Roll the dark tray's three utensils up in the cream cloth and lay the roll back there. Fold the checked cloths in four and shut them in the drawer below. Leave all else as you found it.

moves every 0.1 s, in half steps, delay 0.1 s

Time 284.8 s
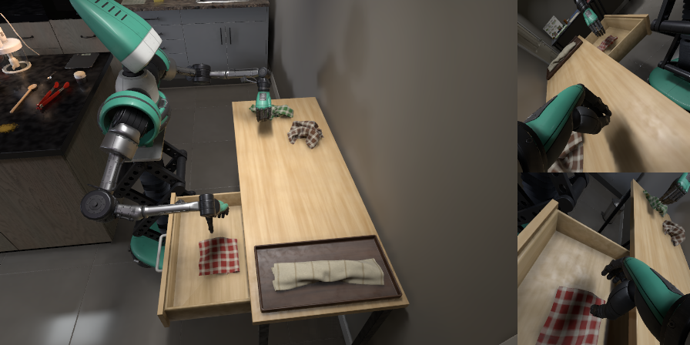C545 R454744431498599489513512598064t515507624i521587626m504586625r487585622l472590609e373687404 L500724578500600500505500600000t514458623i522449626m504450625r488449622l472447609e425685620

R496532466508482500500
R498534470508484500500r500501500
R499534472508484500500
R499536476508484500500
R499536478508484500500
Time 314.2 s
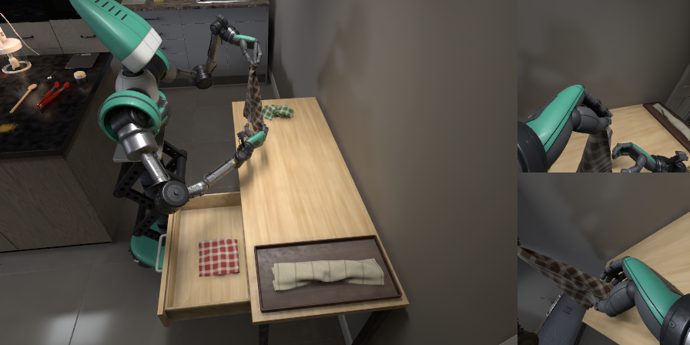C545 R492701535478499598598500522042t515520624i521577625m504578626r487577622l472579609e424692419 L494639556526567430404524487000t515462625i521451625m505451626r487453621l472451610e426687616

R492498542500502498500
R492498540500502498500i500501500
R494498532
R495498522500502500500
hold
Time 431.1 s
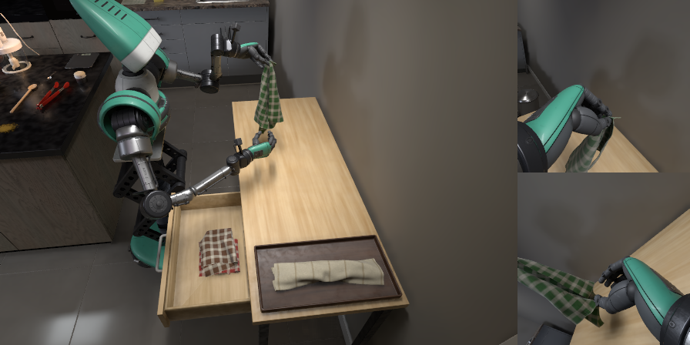C545 R504700515512500599599500488024t515527624i521566626m504567625r487567622l473569609e410700417 L508640559579554472463507407000t515462624i523450626m504452625r487453622l472451610e439682597

L510502499507508514500e506484502
L510502499507506512500
L510502499507506512500
L510502499509506512500
L510502499509506512500
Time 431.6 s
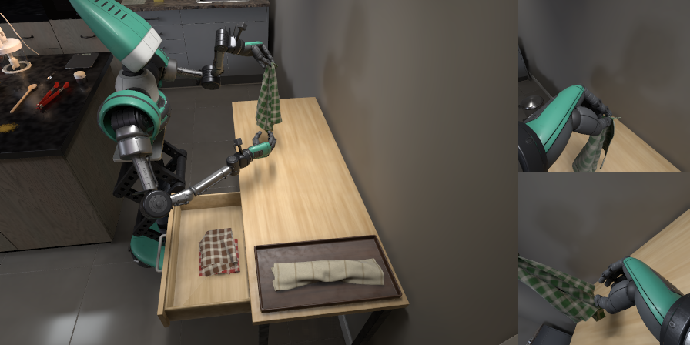C545 R504700515512500599599500488024t515527624i521566626m504567625r487567622l473569609e410700417 L511641559571565472457508410000t515462624i523450626m504452625r487453622l472451610e440678597

L510502499507506512500t503474489
L510502499507508514500
L510502499509508514500e506480504
L512502499509506512500e506474508
L512502501507506512500e507474510
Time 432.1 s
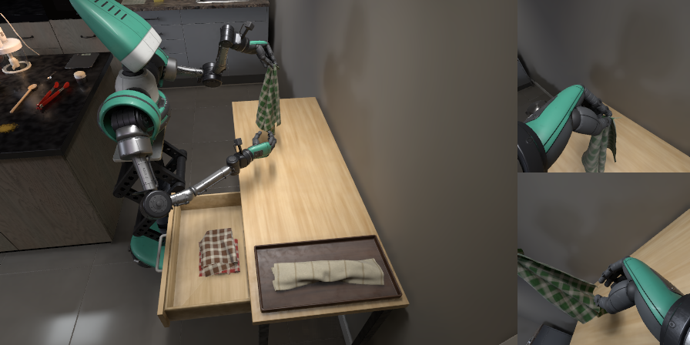C545 R504701515512500599599500488024t515527624i521566626m504567625r487567622l473569609e410700417 L513642559561574472450509414000t515462624i523450626m504452625r487453622l472451610e442674597

L510502499507506512500m501507496e504476508
L508502500507506510500
L504500500504504506500
hold
hold
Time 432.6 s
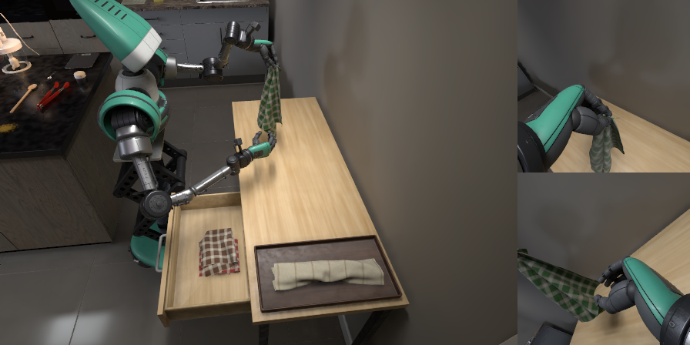C545 R504700515512500599599500488024t515527624i521566626m504567625r487567622l473569609e410700417 L515643559553581474445508417000t515462624i523450626m503452625r487453622l472451610e443669598

L500498500
hold
hold
hold
hold
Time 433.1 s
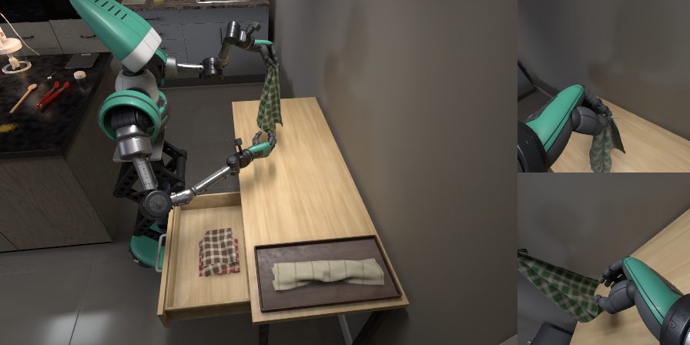C545 R504700515512500599599500488024t515527624i521566626m504567625r487567622l473569609e410700417 L516643559552581474445508417000t515462624i523450626m503452625r487453622l472451610e443669598

hold
hold
hold
hold
hold
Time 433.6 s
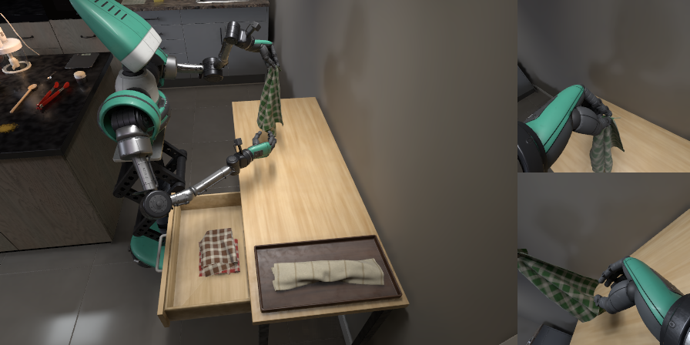C545 R504700515512500599599500488024t515527624i521566626m504567625r487567622l473569609e410700417 L516643559553581474445508417000t515462624i523450626m503452625r487453622l472451610e443669598

hold
hold
hold
hold
hold
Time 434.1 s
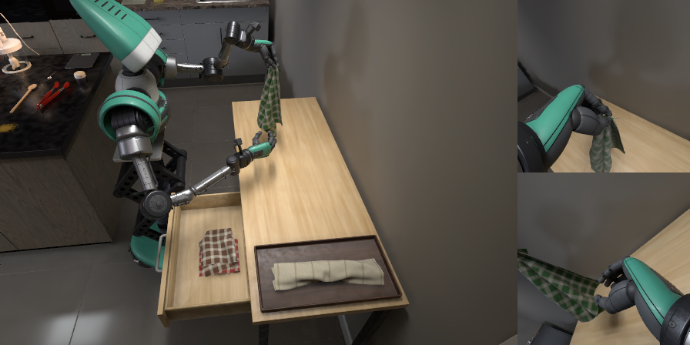C545 R504700515512500599599500488024t515527624i521566626m504567625r487567622l473569609e410700417 L516643559553581474445508417000t515462624i523450626m503452625r487453622l472451610e443669598

hold
L500500502500500502500
hold
L500498500
hold
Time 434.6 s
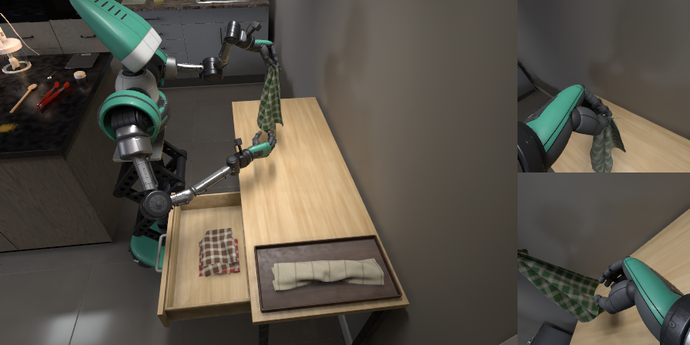C545 R504700515512500599599500488024t515527624i521566626m504567625r487567622l473569609e410700417 L516643559552581474445508417000t515462624i523450626m503452625r487453622l472451610e443669598

hold
hold
hold
hold
hold
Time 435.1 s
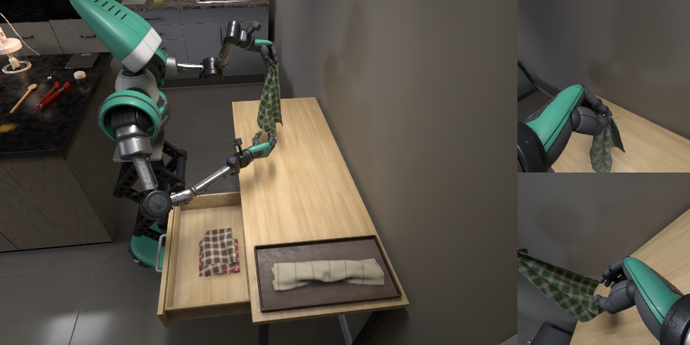C545 R504700515512500599599500488024t515527624i521566626m504567625r487567622l473569609e410700417 L516643559552581474445508417000t515462624i523450626m503452625r487453622l472451610e443668598

hold
hold
hold
hold
hold
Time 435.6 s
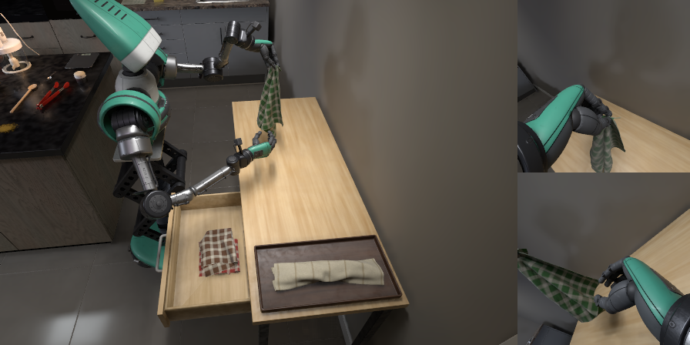C545 R504700515512500599599500488024t515527624i521566626m504567625r487567622l473569609e410700417 L516643559552581474445508417000t515462624i523450626m503452625r487453622l472451610e443668598

hold
R512502503t500497500i500503500m500503500r500503500l500503500
R526504509
R539506514500498500500
R545510520498496500500
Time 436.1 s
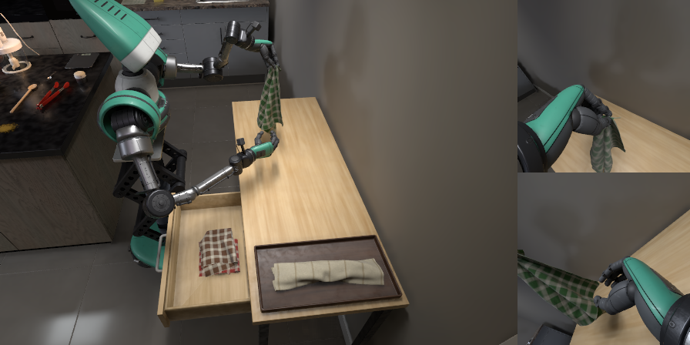C545 R508701517512499599599500488029t515525624i521569626m504569625r487569622l473571610e412701418 L515643559552581474445508417000t515462624i523450626m503452625r487453622l472451610e443668598

R547510522
R543510526500498500500
R539508528500498500500
R536508530
R532508532498496500500
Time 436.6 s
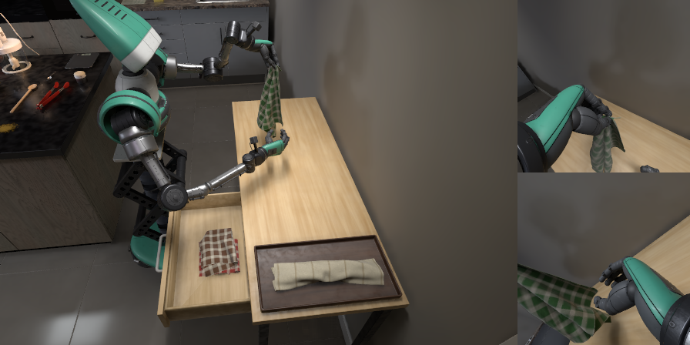C545 R519704523508500600600500492030t515524624i521569626m504570625r487570622l473572609e421703428 L516643559552581474445508417000t515462624i523450626m503452625r487453622l472451610e443668598

R526510539
R524508543500494500500
R522508545500494500500
R516506537e526498531
R509504528500498500500e519496517
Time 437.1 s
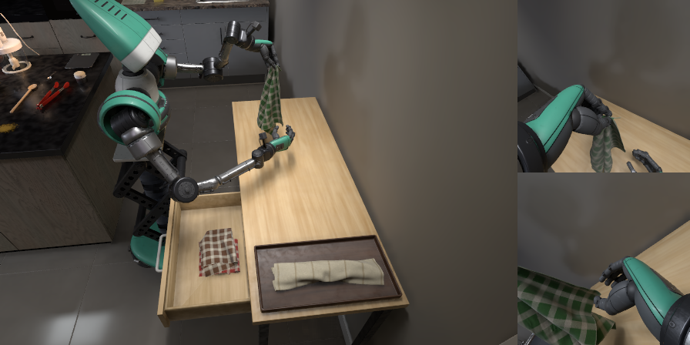C545 R525706534504500600600500496030t515524624i521569626m504570625r487570622l473572609e429705439 L516643559552581474445508417000t515462624i523450626m503452625r487453622l472451610e443668598

R505502514e510498507
Re504500504
hold
hold
hold
hold
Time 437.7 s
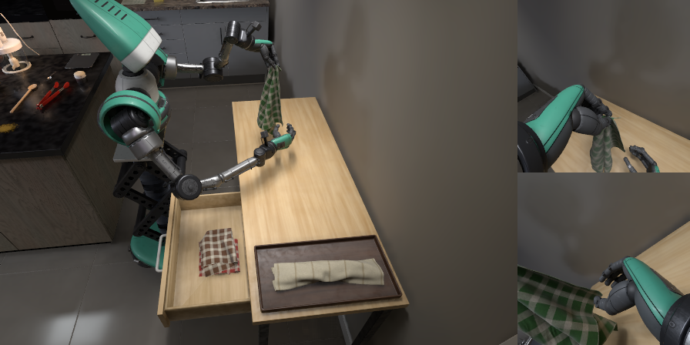C545 R526706536503500600600500497030t515524624i521569626m504570625r487570622l473572609e431705441 L516643559552581474445508417000t515462624i523450626m503452625r487453622l472451610e443668598

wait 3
R498498504
R499500510
R499500518
R499500522498500500500
R497498524
R497498524
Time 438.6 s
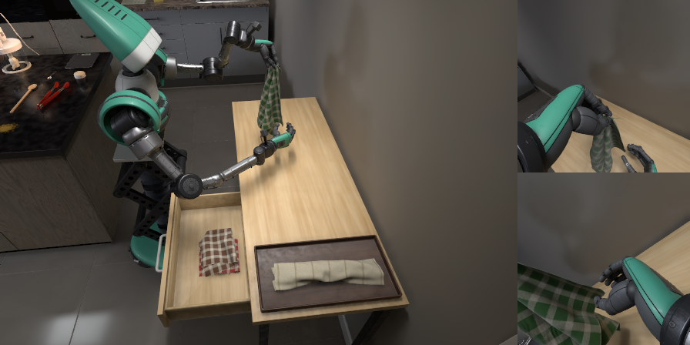C545 R526707539503500600600500497030t515524624i521569626m504570625r487570622l473572609e432705443 L516643559552581474445508417000t515462624i523450626m503452625r487453622l472451610e443668598

R497498524
R499500522
R499500518
R499498512
hold
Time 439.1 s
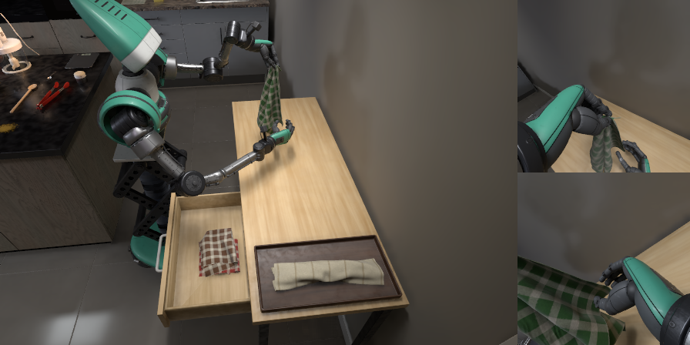C545 R525707545503500600600500497030t515524624i521569626m504570625r487570622l473572609e434704446 L516643559552581474445508417000t515462624i523450626m503452625r487453622l472451610e443668598

hold
R500500500
hold
Rt500504500i500497500m500498500r500497500l500497500
Rt500506500i500494500m500496500r500494500l500495500
Rt500506500m500496500
Rt500505500i500494500m500496500r500494500l500495500
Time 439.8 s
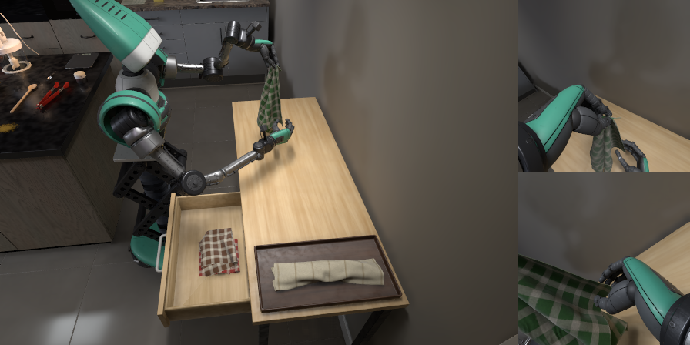C545 R525706546503501600600500497025t515527624i521567626m504568625r487567622l472569610e434704446 L516643559552581474445508417000t515462624i523450626m503452625r487453622l472451610e443668598

Rt500504500i500494500m500496500r500494500l500495500
Rt500504500i500494500m500496500r500494500l500494500
Rt500505500i500494500m500496500r500494500l500494500
Rt500505500i500494500m500496500r500494500l500494500
Rt500505500i500494500m500496500r500494500l500494500
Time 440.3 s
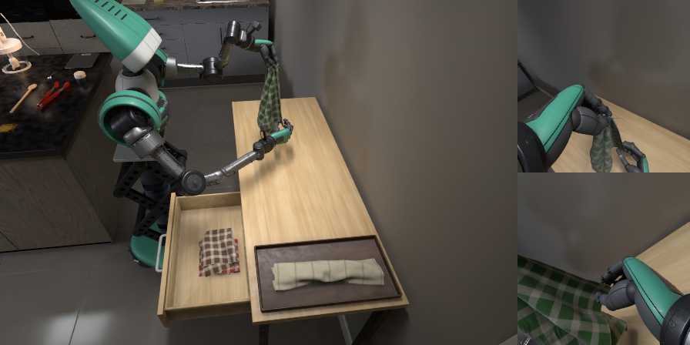C545 R525706546503501600600500497011t515534625i521558626m504562625r487558622l472561610e434704446 L516643559552581474445508417000t515462624i523450626m503452625r487453622l472451610e443668598

Rt500505500i500494499m500495500r500495500l500494500
Rt500505500i500495499m500495500r500495499l500494500
Rt500505499i500494498m500495500r500494499l500494500
Rt500507499m500495500l500495499
Rt500508499m500495500r500497500
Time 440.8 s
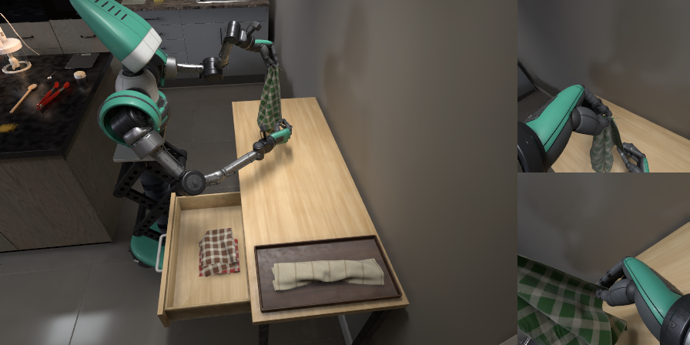C545 R525706546503501600600500497001t515539625i521553626m504555625r487551622l472553610e434704446 L516643559552581474445508417000t515462624i523450626m503452625r487453622l472451610e443668598

Rt500503499i500498499m500495500
Rm500494500
Rt501509497i499495498m500498499
Rt502519493i498490496m501497497
Rt503528488i498486494m501495496
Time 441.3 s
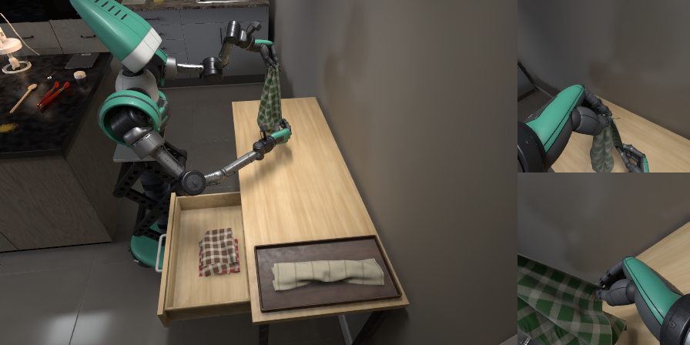C545 R525706546503501600600500497000t515539625i522552626m504549626r487547621l472549609e434704446 L516643559552581474445508417000t515462624i523450626m503452625r487453622l472451610e443668598

Rt503529487i498484494
hold
Rm501493496
Ri502484493
hold
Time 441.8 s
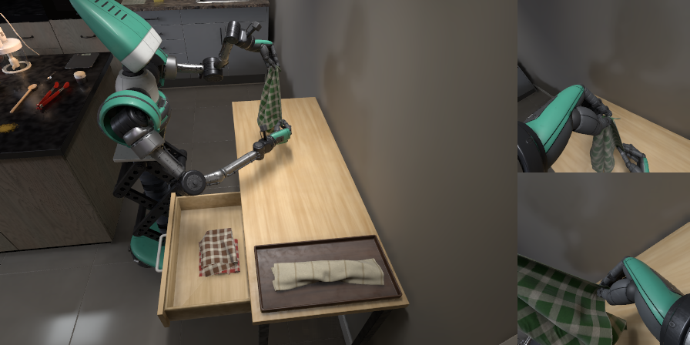C545 R525706546503501600600500497000t514541625i517552626m504551626r487547621l472549609e434704446 L516643559552581474445508417000t515462624i523450626m503452625r487453622l472451610e443668598

hold
hold
hold
hold
hold
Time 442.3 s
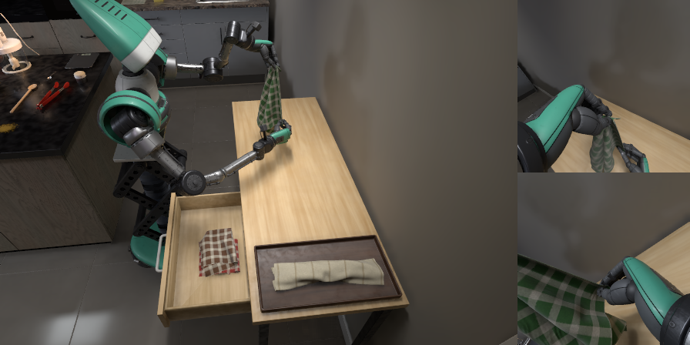C545 R525706546503501600600500497000t514542624i517552626m504552626r487547621l472549609e434704446 L516643559552581474445508417000t515462624i523450626m503452625r487453622l472451610e443668598

hold
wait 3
Re492510508
Re487518515
Re483522519
Re483522523
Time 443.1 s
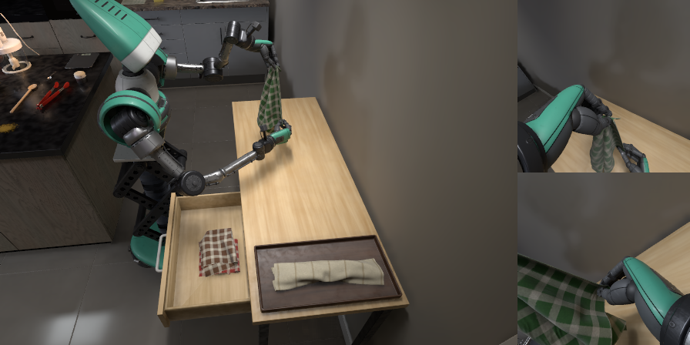C545 R525706546503501600600500497000t514542624i517552626m504552626r487547621l472549609e433706447 L516643559552581474445508417000t515462624i523450626m503452625r487453622l472451610e443668598

R500498500e479524527
R498498498e479522527
R491494490496500500500e484512501 L496498502500504498500
R487486477492500500500e496490464 L494496504498508496500
R480478465486502499500e504470430 L492494506498514494500
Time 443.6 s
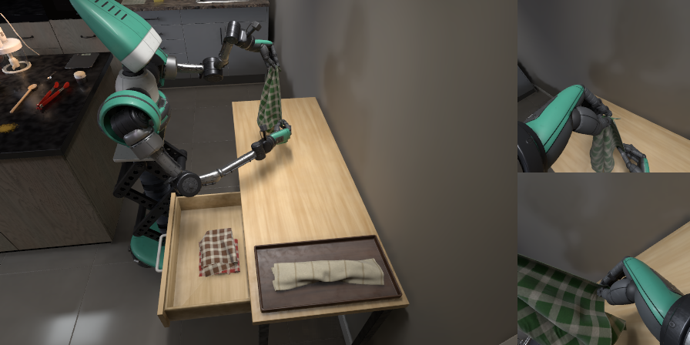C545 R525706546503501600600500497000t514542624i517552626m504552626r487547621l472549609e428711452 L516643559552581474445508417000t515462624i523450626m503452625r487453622l472451610e443669598

R476470457484502499500e504462420 L492494506496516494500
R474470453482500499500e493472432 L490498507496518494500
R476468455482500499500e485482449 L488496507496518494500
R476468455480500499500e482486457 L486496507496518494500
R476468455480500499500 L486498507496518494500
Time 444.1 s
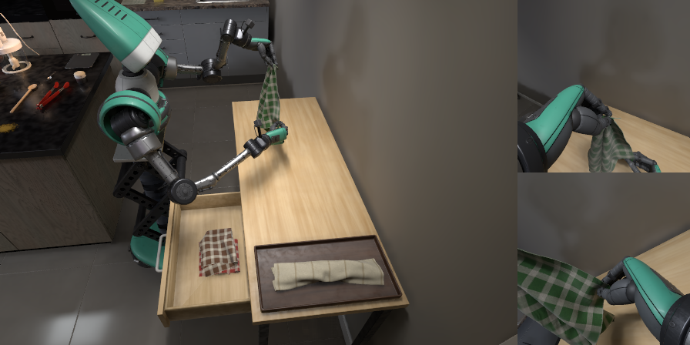C545 R519700534504516599600499496000t514542624i517553626m504552626r487547621l472549609e428704435 L513642560552578464434509426000t515462624i523450626m503452625r487453622l472451610e440673603

R478468455482500499500 L486500505496518492500
R478468457482500499500 L486502503496518492500
R478466455480500497500 L484504503494518494500
R480464455478500495500 L482506503492520496500
R480464453476500495500 L478510503490520497500
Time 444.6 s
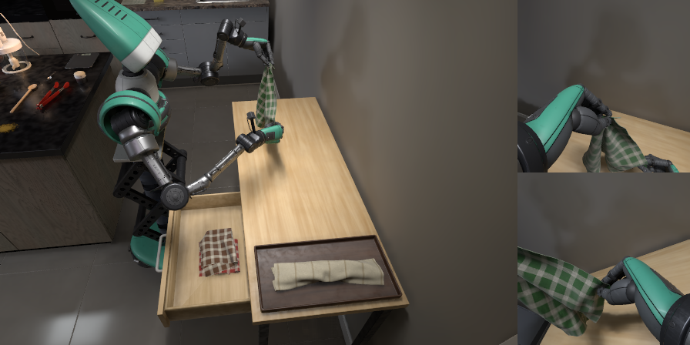C545 R514693522506533594600496495000t514542624i517553626m504552626r487547621l472549609e424699424 L510642561550573453423511437000t515462624i523450626m503452625r487453622l472451610e436679607

R480464453476500495500 L476514501490520497500
R480462455476500495500 L476518501492520496500
R482462457478502495500 L476520501492520496500
R482462459478502495500 L478522501490518497500
R484462461478500495500 L480522499490518497500e465534514
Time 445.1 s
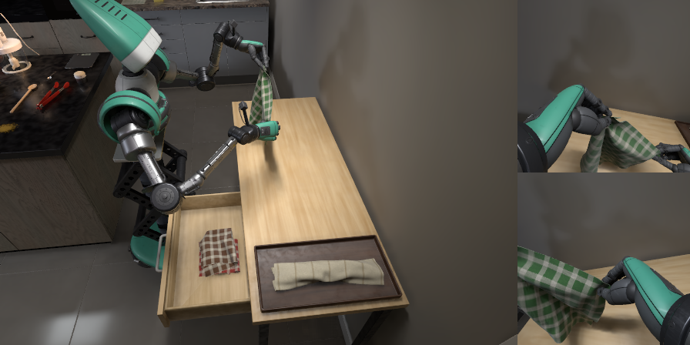C545 R509684510509552585599491495000t514543624i517553626m504552626r487547621l472549609e422689414 L504646561542567439414509451000t515462624i523450626m503452625r487453622l472451610e429688611

R484462465476502493500 L482524499490518497500e467532512
R486462469478504493500 L484524499490518497500
R487464473478506493500 L488528499490518499500
R487462473480506491500 L490528497490518501500
R487464475479506489500 L490534495488516501500
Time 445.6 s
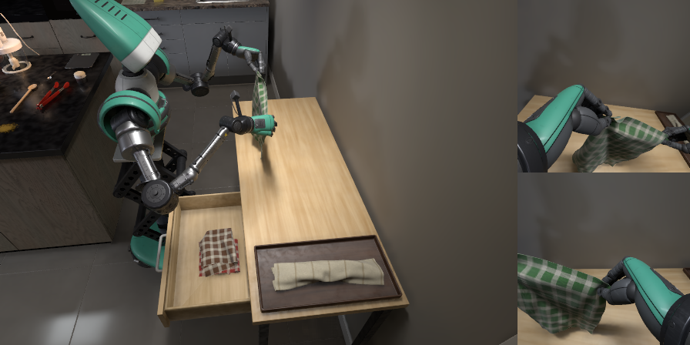C545 R505675501515567573599484495000t514543624i517554626m504552626r487547621l472549609e421679408 L499652560533560427407508464000t515462624i523450626m503452625r487453622l472451610e421697613

R489464477479506489500 L490536493488516501500
R489462481478508491500 L490538493488516501500
R489464485480508491500 L492538494490516501500
R493472488484506493500 L496532496492512500500
R496482492490502497500 L498520496494508500500
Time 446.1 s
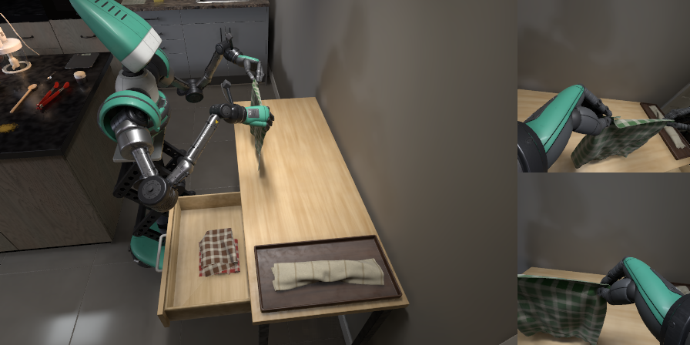C545 R503667495525577559596475492000t514543624i517554626m504552626r487547621l472549609e421673406 L496660557523553418403505476000t515462624i523450626m503452625r487453622l472451610e412705611

R498490496494502498500 L498510498
L500504498500502500500
R500500500500500500500 L500500500
R500500500
hold
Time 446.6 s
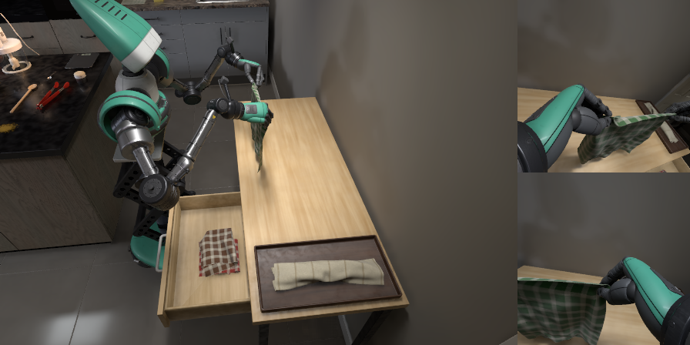C545 R502664493529580553595471492000t514543624i517554626m504552626r487547621l472549609e422672406 L496664557518550415402505481000t515462624i523450626m503452625r487453622l472451610e410707611

hold
hold
hold
hold
hold
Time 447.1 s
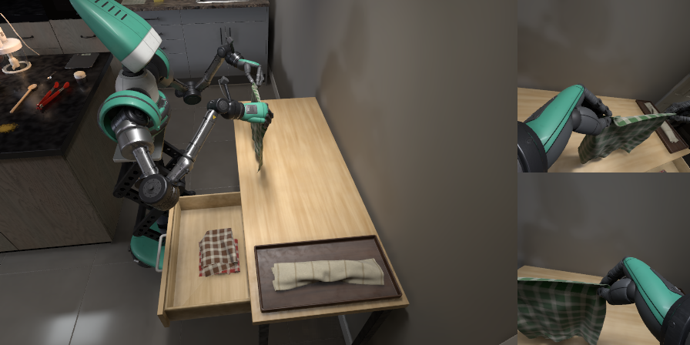C545 R502664493528580553595471492000t514543624i517554626m504552626r487547621l472549609e422672406 L496664557518550416402505481000t515462624i523450626m503452625r487453622l472451610e410707611

hold
hold
hold
hold
hold
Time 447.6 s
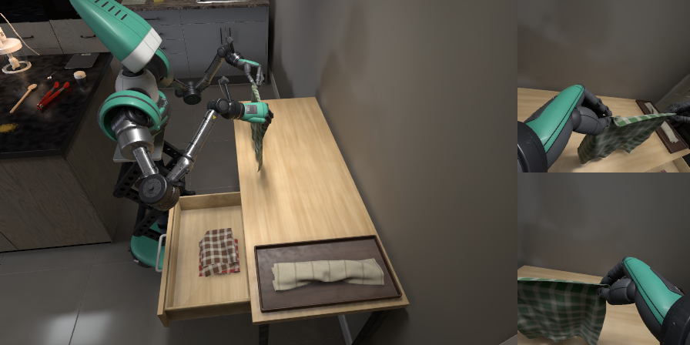C545 R502664493528580553595471492000t514543624i517554626m504552626r487547621l472549609e422672406 L496664557519550416402505481000t515462624i523450626m503452625r487453622l472451610e410707611

hold
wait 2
R504506502 L504506500498494500500
R510516503498500500500 L508516500498486500500
R516524503496500500500 L514524499496478500500
R522528503496500498500 L518528499496472498500
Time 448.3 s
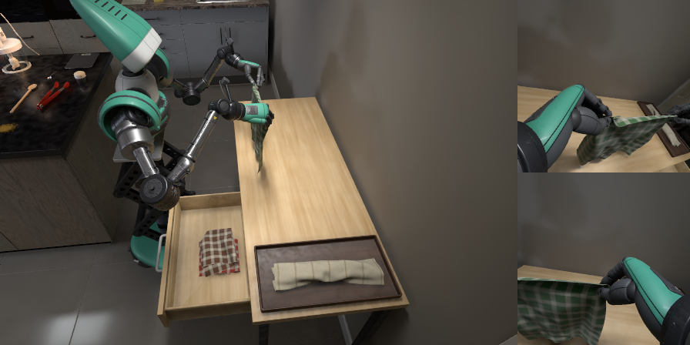C545 R503665493528580553595471492000t514543624i517554626m504552626r487547621l472549609e422673406 L496665557521550416402504479000t515462624i523450626m503452625r487453622l472451610e409708610

R526528503496500498500 L522530497496472498500
R530526500494500498500 L526528497496476500500
R532522498494500498500 L532524494498484500500
R536520494492502496500 L536522494500492500500
R538520492492502496500 L540518490500496500500
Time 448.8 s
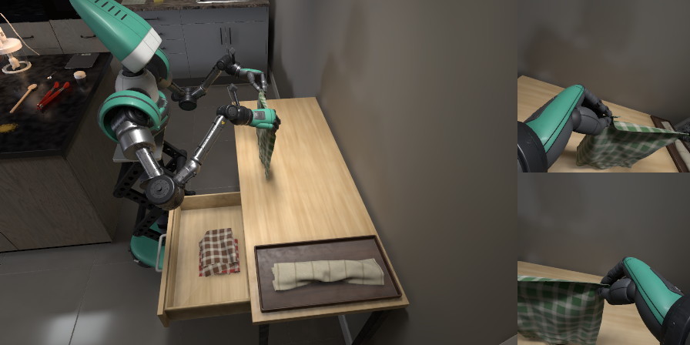C545 R510672494529582549595470494000t514543624i517554626m504552626r487547621l472549609e425676409 L503673556540547421410504457000t515462624i523450626m503452625r487453622l472451610e405713605

R540518492492502496500 L540518490500496500500
R542516492492500496500 L542518490
R542516490492500496500 L539518488500498500500
R540520492492502496500 L540518492
R538522496492502496500e515504513 L538522494502500500500
